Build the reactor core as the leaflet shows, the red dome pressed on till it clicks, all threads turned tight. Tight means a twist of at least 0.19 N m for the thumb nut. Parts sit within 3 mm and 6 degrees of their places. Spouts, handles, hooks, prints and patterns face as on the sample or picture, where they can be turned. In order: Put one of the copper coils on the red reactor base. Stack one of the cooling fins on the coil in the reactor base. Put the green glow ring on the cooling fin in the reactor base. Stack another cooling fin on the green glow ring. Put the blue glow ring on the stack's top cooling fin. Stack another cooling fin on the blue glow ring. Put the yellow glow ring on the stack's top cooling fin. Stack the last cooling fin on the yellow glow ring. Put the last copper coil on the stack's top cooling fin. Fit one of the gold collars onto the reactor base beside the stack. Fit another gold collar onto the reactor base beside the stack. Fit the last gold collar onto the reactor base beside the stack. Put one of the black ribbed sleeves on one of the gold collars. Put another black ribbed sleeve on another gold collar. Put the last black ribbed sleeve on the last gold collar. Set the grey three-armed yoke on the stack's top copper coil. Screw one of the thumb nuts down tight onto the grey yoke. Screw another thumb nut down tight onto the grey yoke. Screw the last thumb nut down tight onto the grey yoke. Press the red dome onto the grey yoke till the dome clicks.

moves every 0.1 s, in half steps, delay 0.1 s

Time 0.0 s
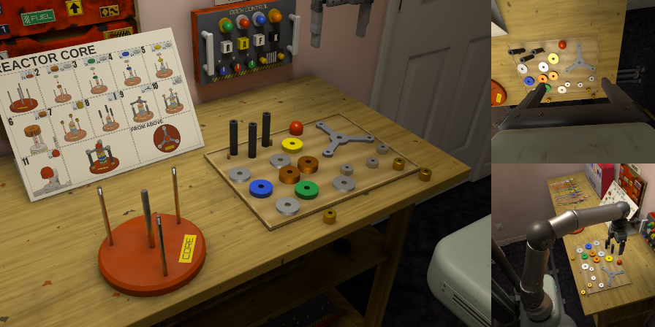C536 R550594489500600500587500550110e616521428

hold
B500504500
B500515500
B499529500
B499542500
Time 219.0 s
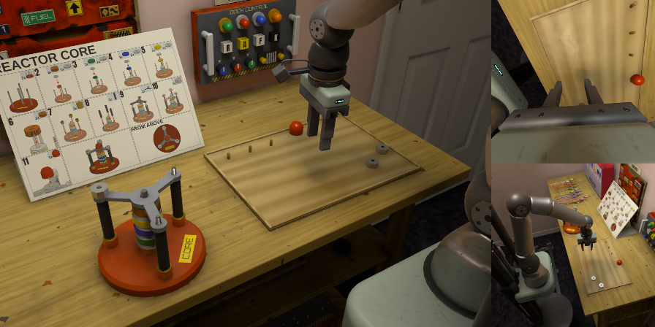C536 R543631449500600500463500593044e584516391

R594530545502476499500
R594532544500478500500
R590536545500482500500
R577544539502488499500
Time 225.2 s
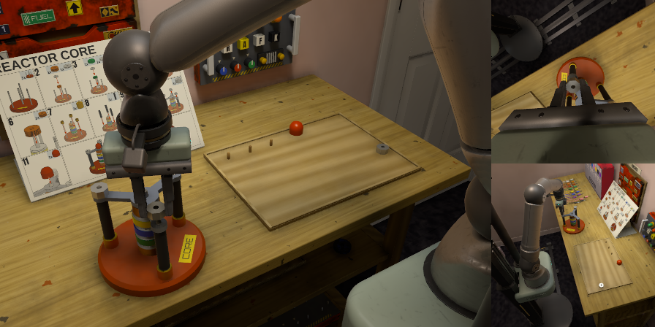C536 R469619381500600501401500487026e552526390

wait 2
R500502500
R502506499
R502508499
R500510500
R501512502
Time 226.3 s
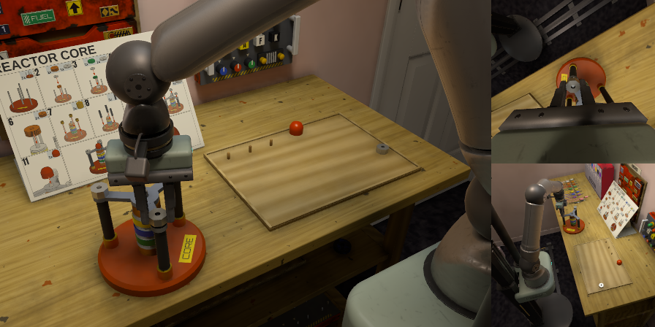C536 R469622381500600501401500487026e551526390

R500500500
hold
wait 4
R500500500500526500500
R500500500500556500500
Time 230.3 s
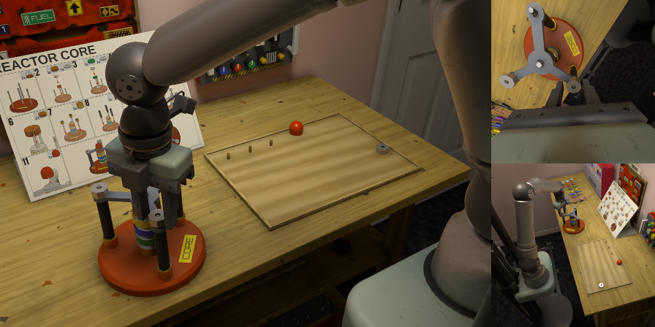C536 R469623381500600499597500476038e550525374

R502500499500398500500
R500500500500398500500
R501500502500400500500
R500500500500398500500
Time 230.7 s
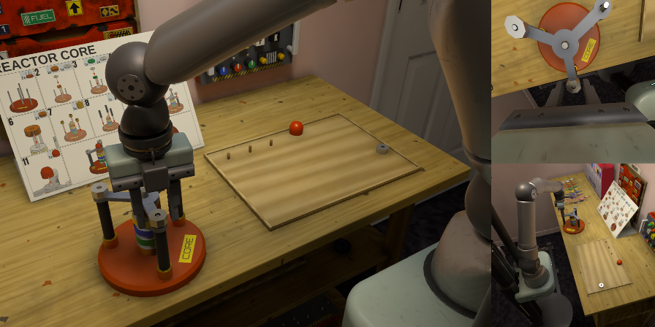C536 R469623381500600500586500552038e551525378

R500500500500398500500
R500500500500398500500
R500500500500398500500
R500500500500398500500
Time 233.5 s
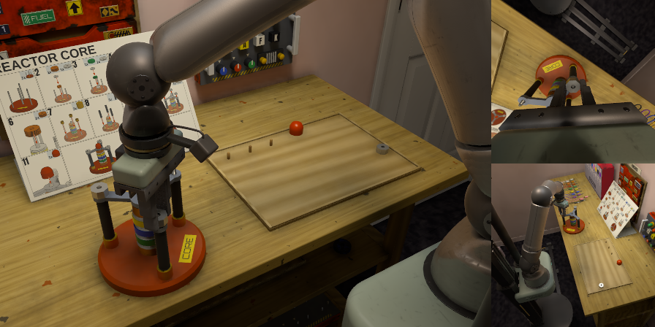C536 R469623381500600500452500412026e551528397

R500500500500594500500
R500500500500600500500
R500500500500602500500
R500500500500602500500
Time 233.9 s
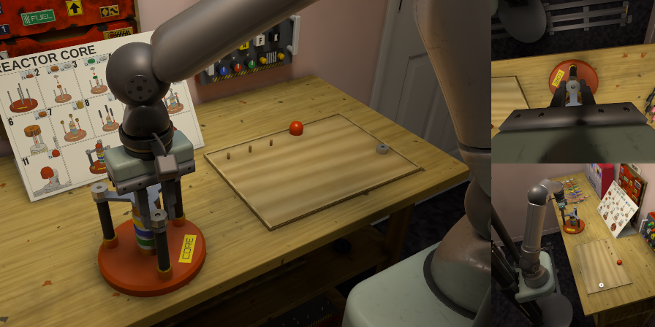C536 R469623381500600500405500468026e551527392

R499500498500602500500
R499500498500602500500
R499500498500602500500
R499500498500602500500
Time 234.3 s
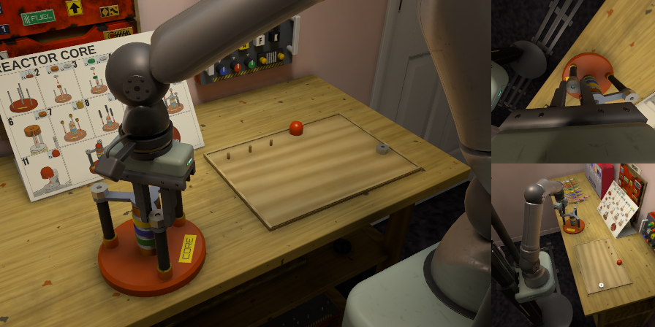C536 R469623381501600500410500544026e551526388

R497500499500602500500
R497500499500602500500
R497500499500602500500
R497500499500602500500
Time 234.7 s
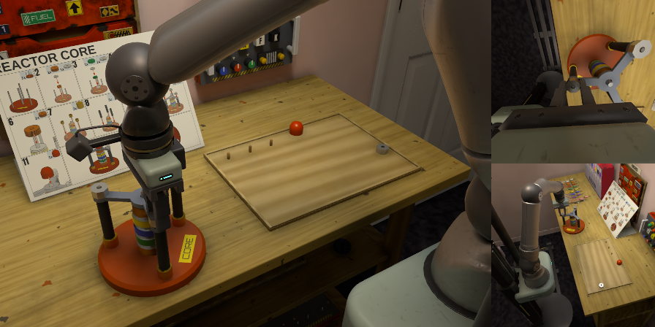C536 R469623381501600500468500595026e551526384

R498500501500602500500
R498500501500602500500
R498500501500602500500
R498500501500604500500
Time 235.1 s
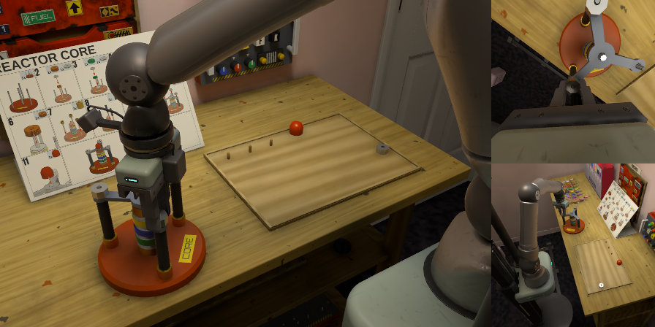C536 R469623381501600500545500590026e551525381

R498500501500602500500
R498500501500602500500e498498477
R498500501500602500500
R498500501500602500500
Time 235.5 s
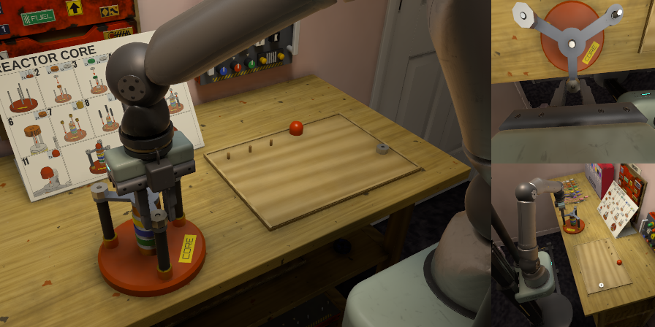C536 R469623381500600499595500532026e550525376

R498500501500602500500
R498500501500602500500
R498500501500602500500
R498500501500602500500
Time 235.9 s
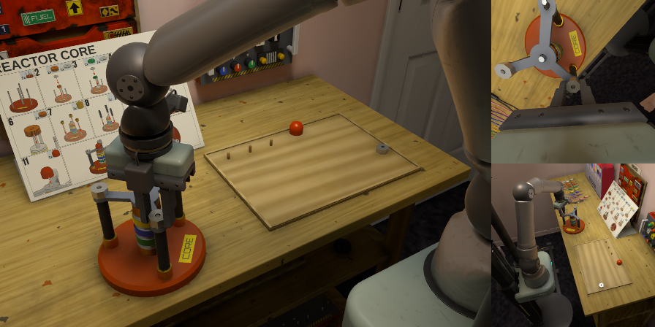C536 R469623381500600499590500455026e550525373

R498500501500600500500
R500500500500590500500
R500500500500572500500
R500500500502540499500
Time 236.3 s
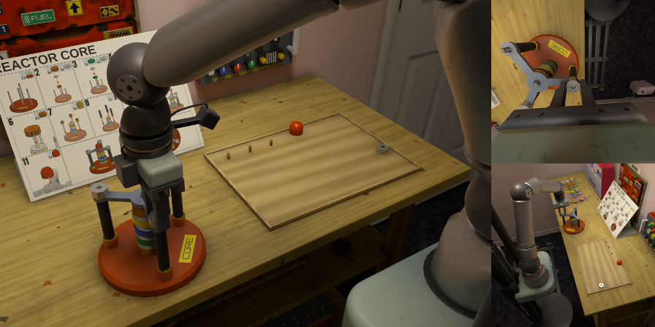C536 R469623381500600499542500409026e550526370

R500500500502514499500
hold
hold
R500500500500474500512
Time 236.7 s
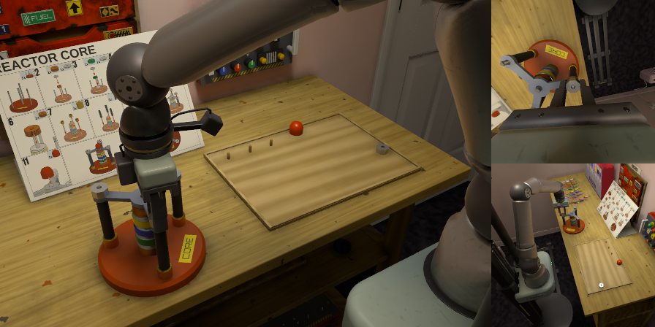C536 R469623381500600500536500407026e550526369

R500500500500444500500
R500500500500420500500
R500500500500406500500
R501500502500400500500
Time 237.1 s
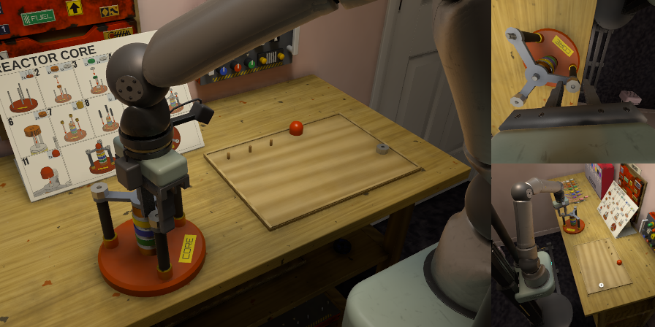C536 R469623381500600500580500441038e550525372

R500500500500398500500
R500500500500398500500
R500500500500398500500
R500500500500398500500
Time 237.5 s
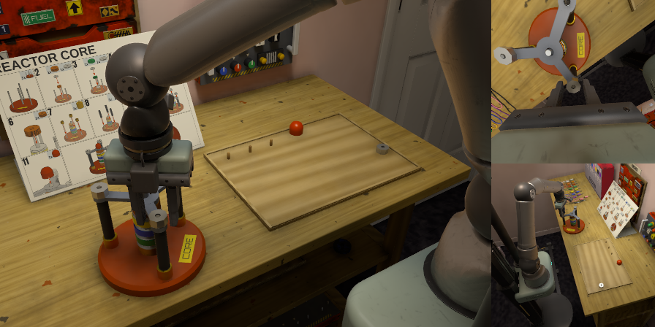C536 R469623381500600500599500515038e550525376

R500500500500398500500
R500500500500398500500
R500500500500398500500e501500510
R501500502500398500500
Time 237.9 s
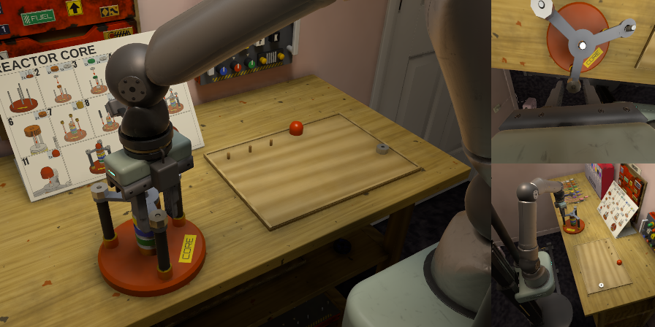C536 R469623381500600500559500581038e550525379

R500500500500398500500
R500500500500398500500
R500500500500398500500
R500500500500398500500
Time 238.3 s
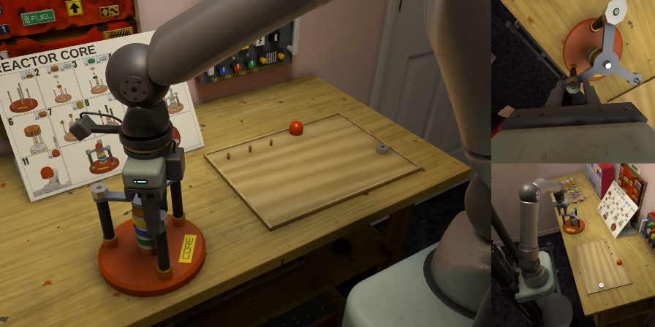C536 R469623381500600500485500599038e551525383

R501500502500398500500
R500500500500398500500
R500500500500398500500
R500500500502398499500
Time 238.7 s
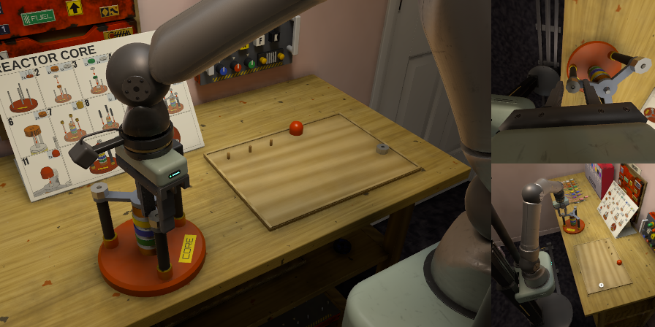C536 R469623381500600500419500559038e551526387

R500500500500398500500
R500500500500398500500
R500500500500398500500
R500500500500398500500e500504513
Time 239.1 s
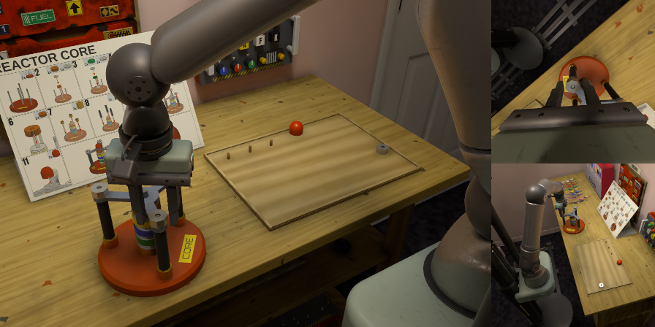C536 R469623381500600500401500484038e551527392

R500500500500398500500
R499500498500398500500
R501500502500400500500
R500500500500412500500
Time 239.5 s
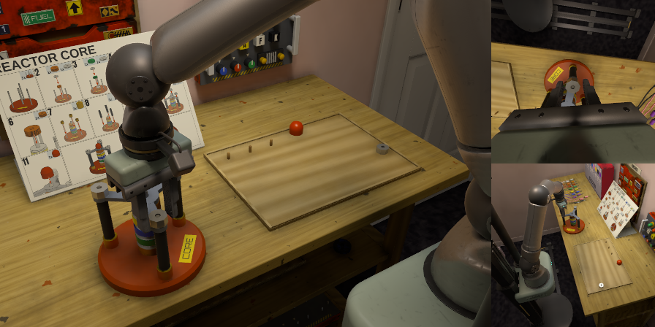C536 R469623381500600500441500419038e551528396

R500500500500428500500
R498500501500458500500
R500500500
hold
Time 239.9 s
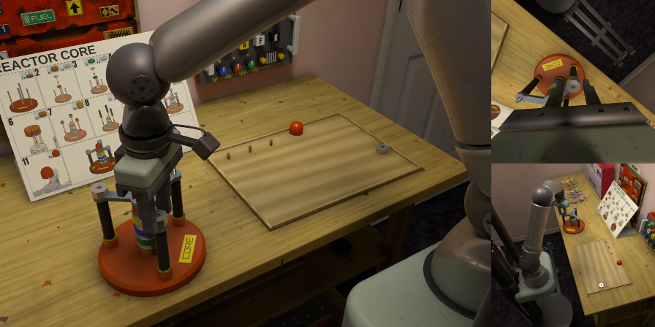C536 R469623381500600500471500404038e550528399

R500500500500500500500
hold
R500500500500504500463
R500500500500526500500
R500500500500552500500
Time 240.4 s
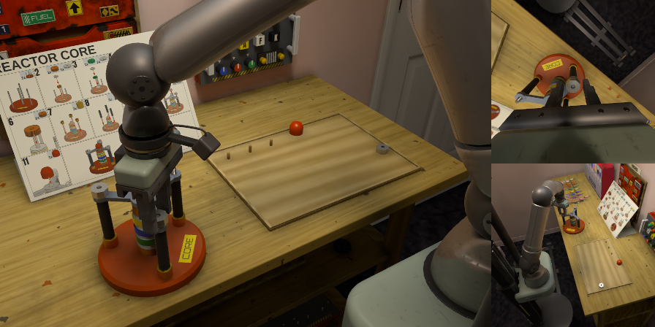C536 R469623381500600500468500405026e550528398

R500500500500578500500
R500500500500594500500
R500500500500600500500
R500500500500602500500
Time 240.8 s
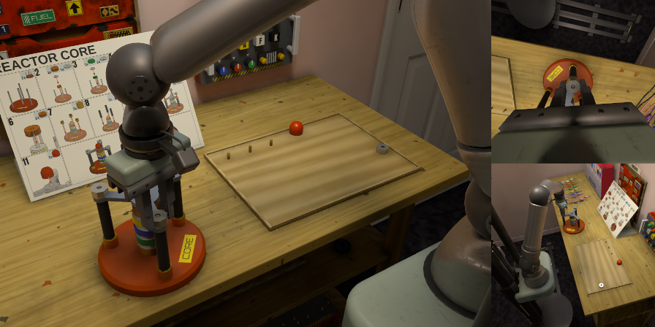C536 R469623381500600500419500442026e551527393

R499500498500602500500
R499500498500604500500
R499500498500602500500
R499500498500602500500
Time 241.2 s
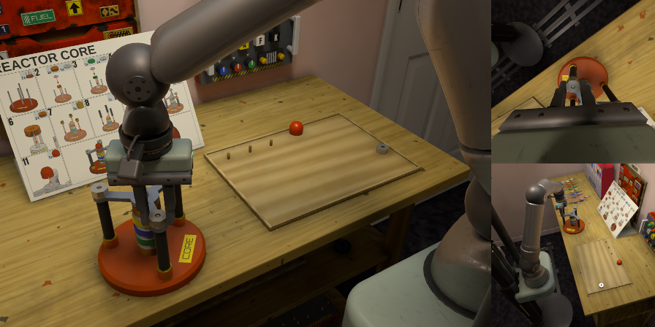C536 R469623381500600500401500517026e551526389

R499500498500602500500
R497500499500602500500
R497502499500602500500
R497502499500602500500
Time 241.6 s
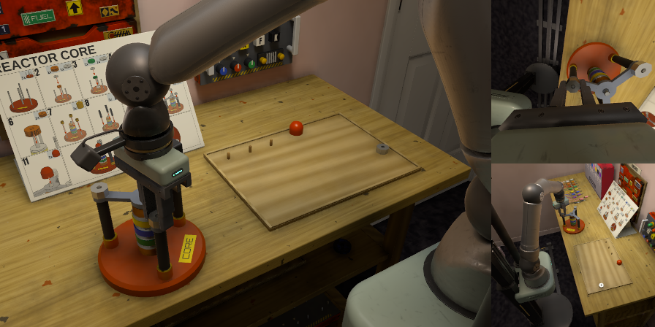C536 R469623381501600500442500581026e551526385

R497502499500602500500
R497502499500602500500
R498502501500602500500
R498502501500602500500
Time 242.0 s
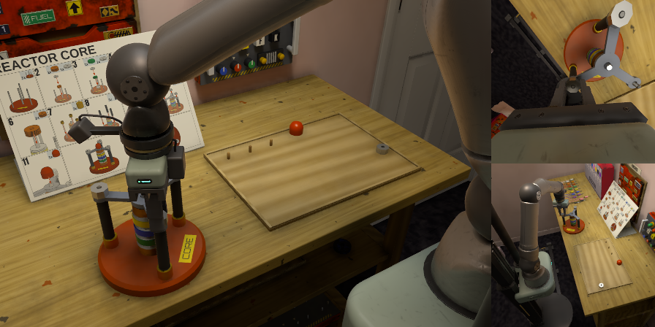C536 R469623381501600500516500599026e551526381

R498502501500602500500
R498502501500602500500e498500477
R498502501500602500500
R498502501500602500500
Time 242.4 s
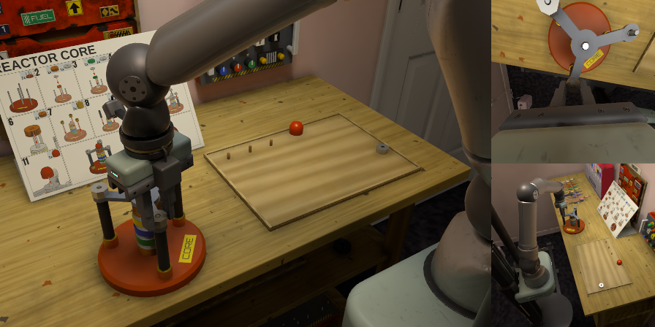C536 R469623381500600500581500558026e550525377

R498502501500602500500
R498502501500604500500
R498502501500604500500
R499502503500602500500
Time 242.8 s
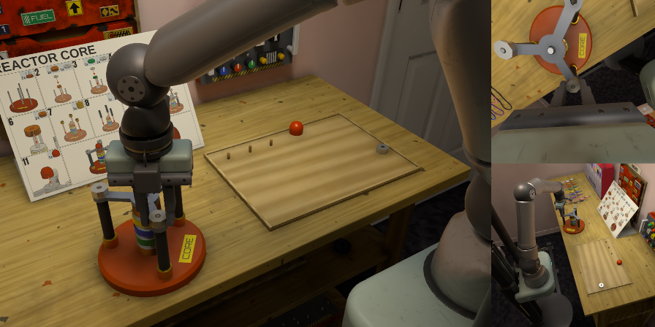C536 R469623381500600499599500483026e550526374

R499502503500602500500
R499502503500600500500
R501502502500590500500
R500502500500572500500
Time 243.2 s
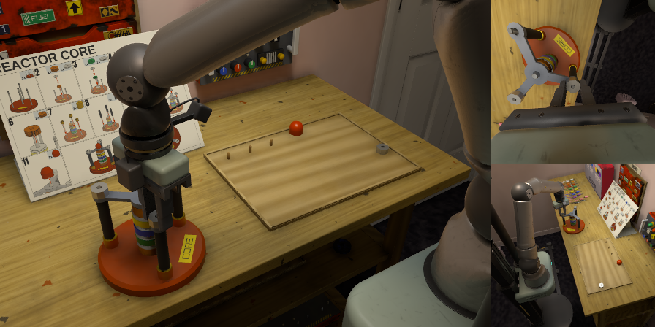C536 R469623381500600499559500420026e550526370

R500502500500540500500
R500502500500514500500
hold
hold
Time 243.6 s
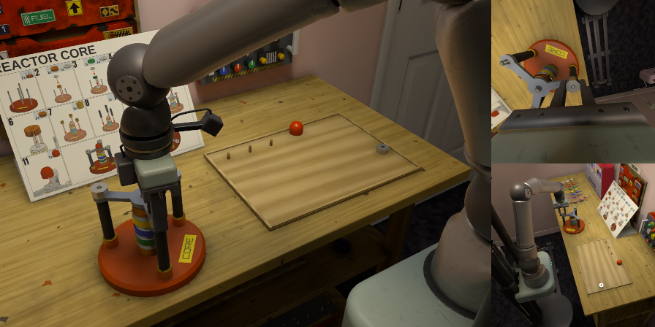C536 R469623381499600499536500407026e550526369

R500502500500474500512
R500502500502444499500
R500500500500420500500
R500498500500406500500
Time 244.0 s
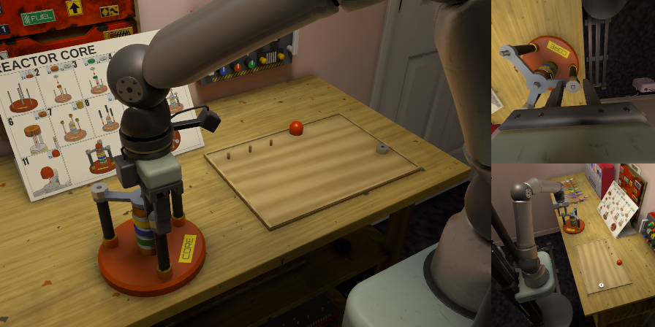C536 R469624381500600500561500421038e550526371

R501500502500400500500
R500500500500398500500
R500500500500398500500
R500500500500398500500
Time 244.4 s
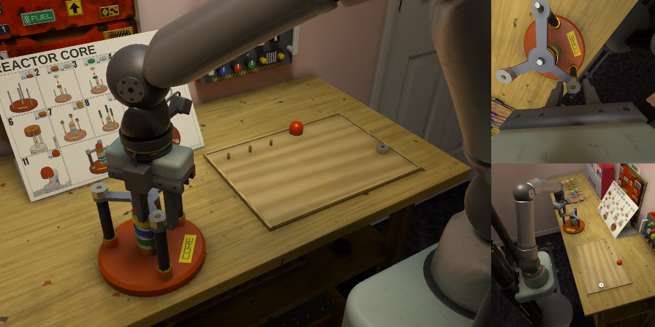C536 R469623381500600500599500486038e550526375

R500500500500398500500
R500500500500398500500e500498511
R500500500500398500500
R500500500500398500500
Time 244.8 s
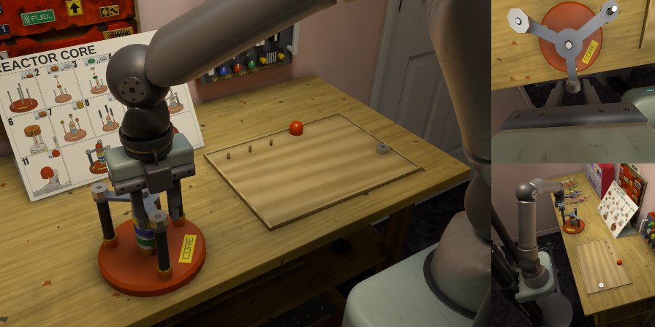C536 R469623381500600500580500560038e550525378

R501500502500398500500
R500500500500398500500
R499500498500398500500
R500500500500398500500
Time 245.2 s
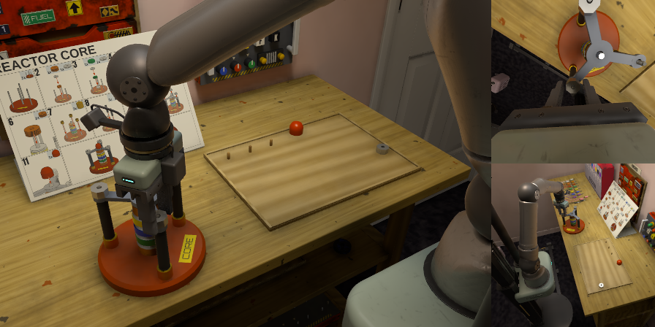C536 R469623381500600500514500599038e550525382

R501500502500398500500
R501500502500398500500
R500500500500396500500
R500500500500398500500
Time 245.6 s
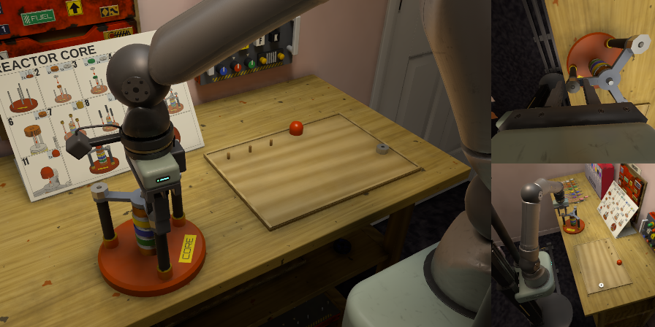C536 R469623381500600500440500580038e551526386

R500500500502398499500
R500500500502398499500
R500500500500398500500e500504513
R500500500500400500500
